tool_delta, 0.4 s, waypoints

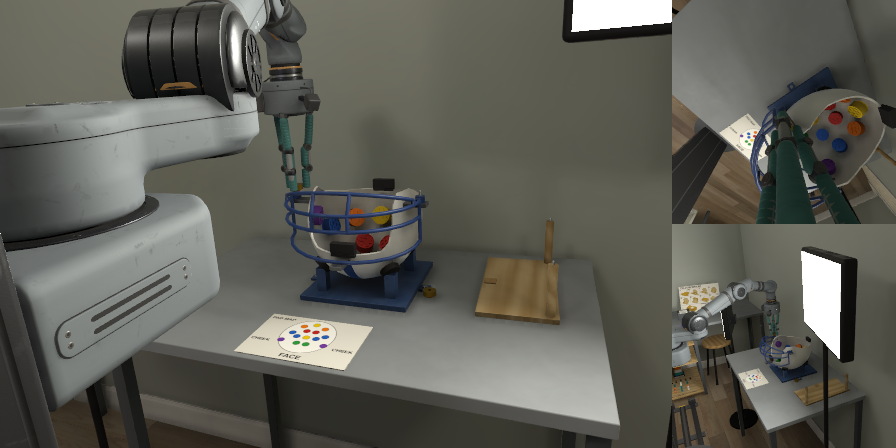R -94 206 1000, 0 100 0, 24 0 97, 25. Base. Camera 437, -2 29 96, 100 7 0

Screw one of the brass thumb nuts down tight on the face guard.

R500499500500500598495 B500500500
